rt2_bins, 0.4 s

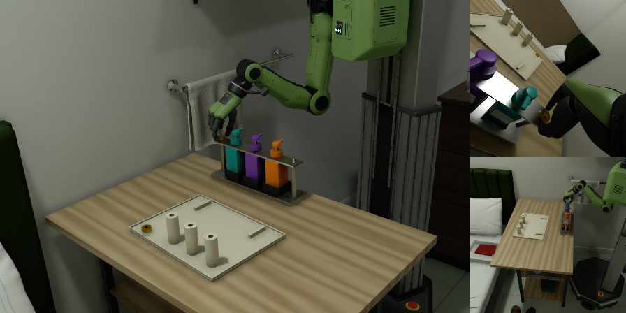R 465 -173 902, 6 -22 -97, 96 27 0, 18, tips 15 24 125, 15 70 126, 6 43 74, -10 40 66. Base. Camera 1099 1277 1505, -39 -83 -40, -90 44 -5

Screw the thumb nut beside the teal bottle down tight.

0 128 128 128 128 128 128 255 129 139 125 129 116 124 128 128 125 128 128 126 128 128 128
